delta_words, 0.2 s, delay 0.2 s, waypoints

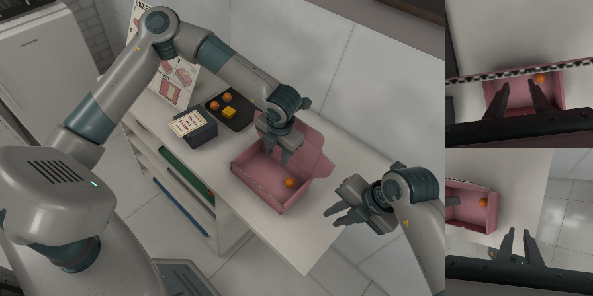R 289 707 296, -18 97 19, 66 26 -70, 22. L 165 723 499, 11 99 11, 69 0 -73, 46. Camera 819, 0 80 59, 100 0 0

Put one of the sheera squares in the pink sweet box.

R right 1 tipaway 0 L left 51 up 1 away 49 tipaway 0
